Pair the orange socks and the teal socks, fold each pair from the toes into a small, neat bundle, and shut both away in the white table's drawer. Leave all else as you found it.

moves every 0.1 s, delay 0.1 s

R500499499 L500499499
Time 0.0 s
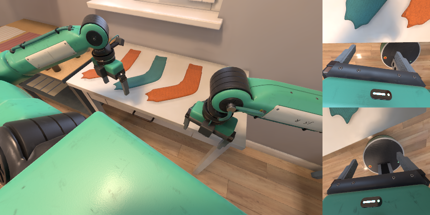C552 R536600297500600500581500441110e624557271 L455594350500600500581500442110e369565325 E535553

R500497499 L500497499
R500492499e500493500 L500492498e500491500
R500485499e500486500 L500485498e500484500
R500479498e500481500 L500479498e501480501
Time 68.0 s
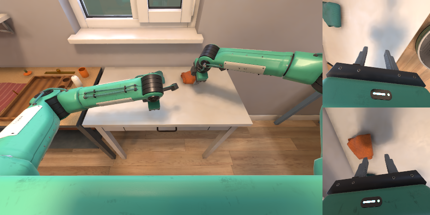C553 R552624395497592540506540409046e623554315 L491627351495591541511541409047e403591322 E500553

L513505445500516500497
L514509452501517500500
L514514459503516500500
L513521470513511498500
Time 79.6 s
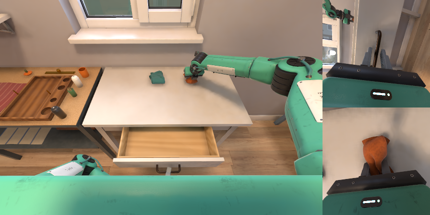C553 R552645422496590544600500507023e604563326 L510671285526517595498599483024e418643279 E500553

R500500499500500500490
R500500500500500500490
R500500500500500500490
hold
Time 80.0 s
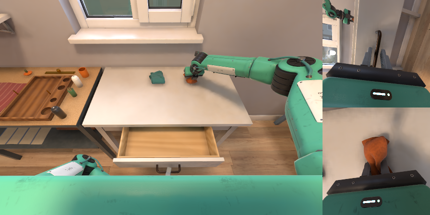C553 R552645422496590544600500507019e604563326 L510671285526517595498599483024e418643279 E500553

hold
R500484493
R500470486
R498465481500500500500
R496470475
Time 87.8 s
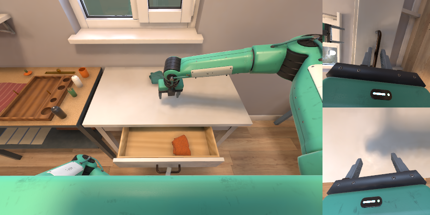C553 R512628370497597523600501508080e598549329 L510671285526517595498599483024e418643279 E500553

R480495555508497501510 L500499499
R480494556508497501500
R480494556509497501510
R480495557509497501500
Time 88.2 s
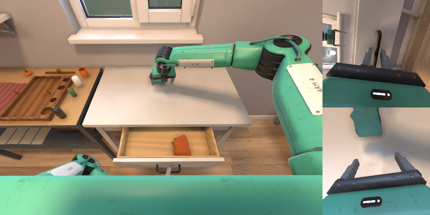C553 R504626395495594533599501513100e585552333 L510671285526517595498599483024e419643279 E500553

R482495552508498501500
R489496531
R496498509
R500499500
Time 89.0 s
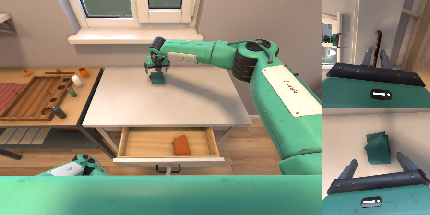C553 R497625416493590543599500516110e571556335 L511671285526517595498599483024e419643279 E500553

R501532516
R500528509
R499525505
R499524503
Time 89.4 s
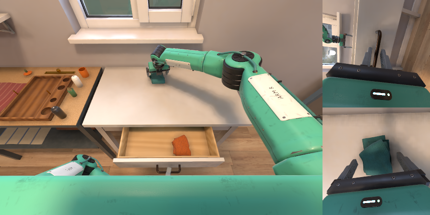C553 R498638423493590544599500517110e565565335 L511671285526517595498599483024e419643278 E500553

R499515502
R500504500
hold
hold
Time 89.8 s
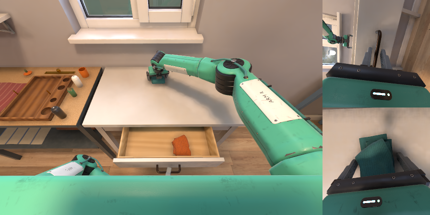C553 R497645424493590544599500517110e561569334 L511671285526517595498599483024e419643278 E500553

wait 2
R500499499
R500500499
hold
R500501499
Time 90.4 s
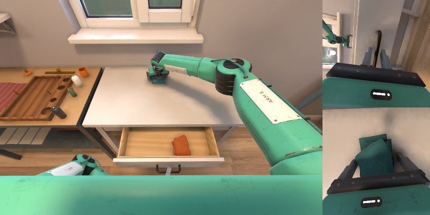C553 R497645425493589544599500517110e561570334 L511671285526517595498599483024e419643279 E500553

R501501498500500500473
hold
R501500497500500500460
R503500497500500500490
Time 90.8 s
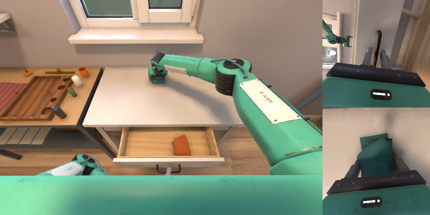C553 R497645424492589544599500517074e561570334 L511671285526517595498599483024e419643279 E500553

R501501497500500499490
R501501497500501499490
R502501497500501500490
R503501497500500500490
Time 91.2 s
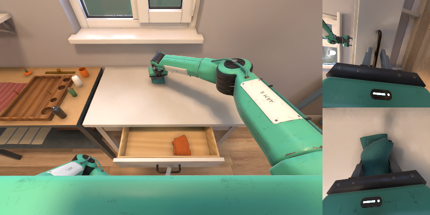C553 R497645424493589544599500516058e562569334 L511671285526517595498599483024e419643279 E500553

R503501497500500499490
R501501497499500500490
R501501498499500500490
R502501499500500500490
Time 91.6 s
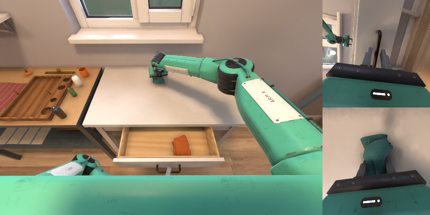C553 R498645423492589544599500516037e563569334 L511671285526517595498599483024e419643279 E500553

R501501499500500500490
R501501499500500499490
R500501499500500500490
R499501498500500500490
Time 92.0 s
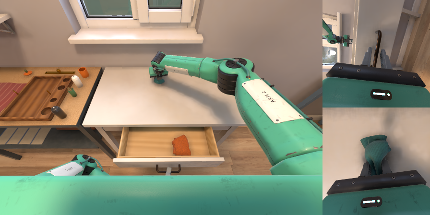C553 R498645423493589544599500516023e563569334 L511671285526517595498599483024e419643279 E500553

R500501498500500500490
R500501499500500500490
R500501499499500500490
R500491495500500500490
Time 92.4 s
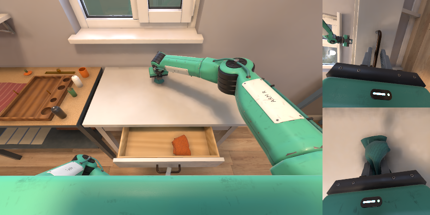C553 R498645423493589544599500516020e563569334 L511671285526517595498599483024e419643279 E500553

R500476489500500500500
R500468482
R499467475
R499474466498501500500
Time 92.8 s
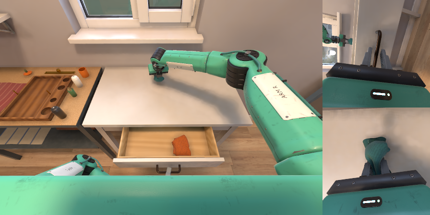C553 R498636417493589544599500516020e568563335 L511671285526517595498599483024e419643279 E500553

R498483455495502499500
R496491445493503499500
R495496439492504499500
R496498436492504499500
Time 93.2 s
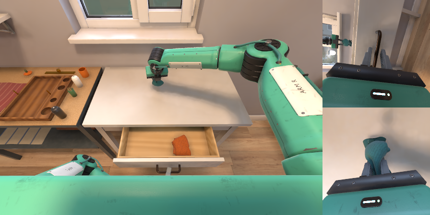C553 R496629397495592538599500513020e577555334 L511671285526517595498599483024e419643279 E500553

R496498435492504500500
R496498435492504500500
R495498436492504499500
R495499435492504499500
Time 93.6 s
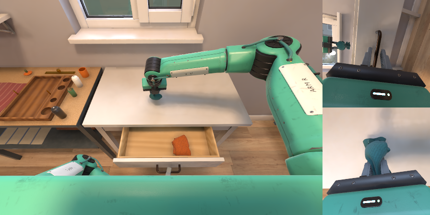C553 R494629369497596528600501507020e582552334 L510671285526517595498599483024e419643279 E500553

R495499434493504499500
R496500437493504499500
R496502439492504499500e491503502
R496510443492503499500e489508502 Le500500501
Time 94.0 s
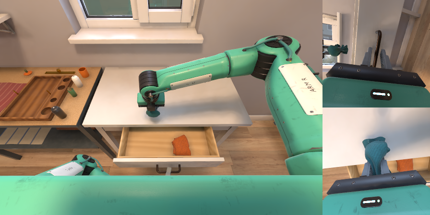C553 R491629342499598518600501502020e581552334 L511671285526517595498599483024e419643279 E500553

R496520451492502499500e490516502
R497530460491501500500 Le499502501
R498536470491500500500
R499541478493500500500
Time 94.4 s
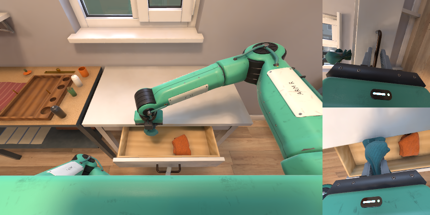C553 R489639322500600506600500500020e577558334 L511670285526517595498599483024e419643279 E500553

R500544486
R499543493
R500544497
R500542499
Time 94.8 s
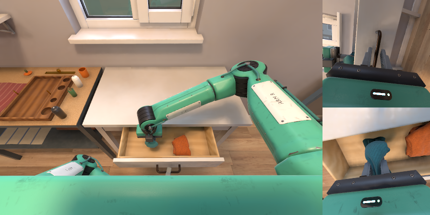C553 R489659317500600501600500500020e574571333 L511671285526517595498599483024e419643279 E500553

R500539499
R500533499
R500527499
R500517499
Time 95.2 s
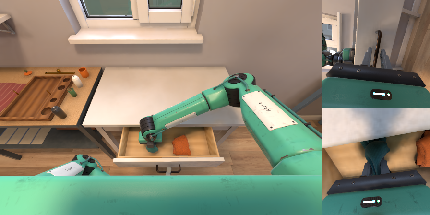C553 R489676317500600501600500500020e572582331 L511671285526517595498599483024e419643279 E500553

hold
R501501500
hold
hold
hold
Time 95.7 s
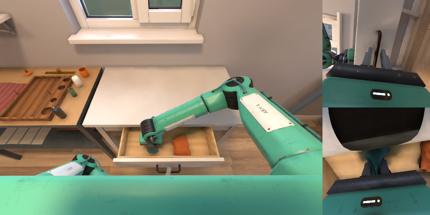C553 R489679318500600502600500500020e571585330 L511671285526517595498599483024e419643279 E500553

R500499499500500500515
R500498499500500500540
R500497499500501500534
R500497500500501500540
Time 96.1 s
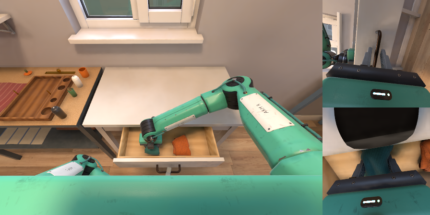C553 R489679318500600502600500500067e571585330 L511671285526517595498599483024e419643279 E500553

R500497500500500500534
R500497499500500500520
R500497499
R500496499
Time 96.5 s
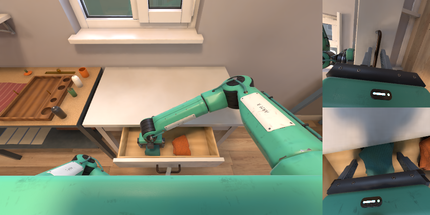C553 R489678318500600501600500499110e572584330 L511671285526517595498599483024e419643279 E500553

R500493500
R501487500
R501477501
R500469502500500500483
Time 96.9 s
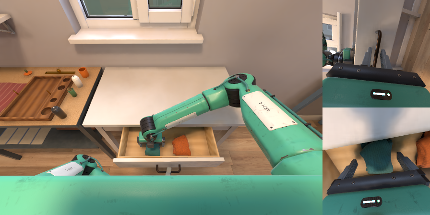C553 R489673318500600501600500499110e572582331 L511671285526517595498599483024e419643279 E500553

R500471502
R500477501500500500460
R500485501500500500471
R500491501500500500463
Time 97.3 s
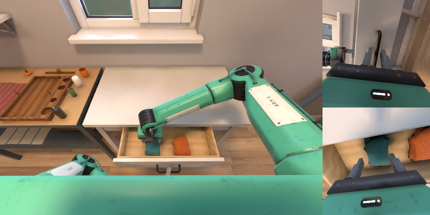C553 R489662319500600502600500499064e574575333 L511671285526517595498599483024e419643279 E500553

R500495501
R500498501500500500490
R500507501
R500516500
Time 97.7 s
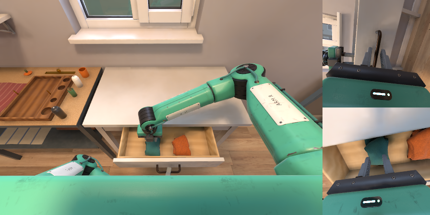C553 R489661320500600501600500499033e575574333 L511671285526517595498599483024e419643279 E500553

R501523499
R501525499
R500527500
R500521499 L500500499500500500494
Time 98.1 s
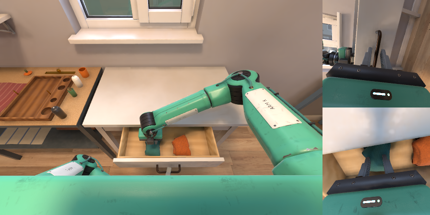C553 R489671320500600501600500499033e573579332 L511671285526517595498599483024e419643279 E500553

R501494498
R500464498 L500499499500500500494
R500451498
R501449497 L500499500501500500496
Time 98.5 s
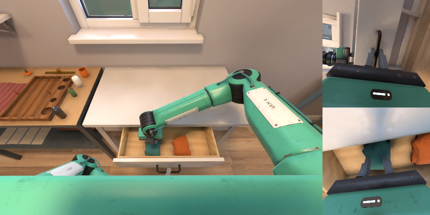C553 R489665319500600501600500499033e574578332 L510671285526517595498598483012e419643279 E500553

R501450497
R500450497 L500499500500500500495
R500451497 L500500500500500500495
R500454497 L500499500500500500495
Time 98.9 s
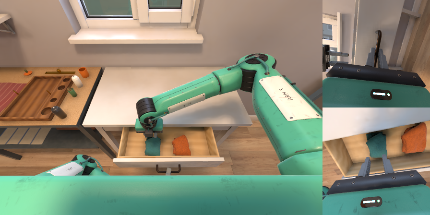C553 R489643318499600502600501499033e577565334 L510671285526517595499599483010e419643279 E500553

R501473498
R500491500
R500499499
hold
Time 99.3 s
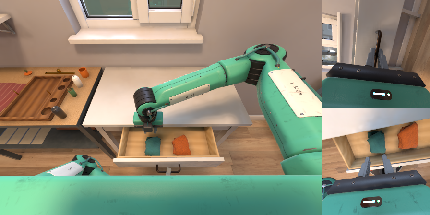C553 R489633318500600501600500499033e578558334 L510671285526517595499599483010e418643279 E500553

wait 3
L500499501
R502499499 L500500508
R506497500500500500513 L500500516
R518493500 L500500524
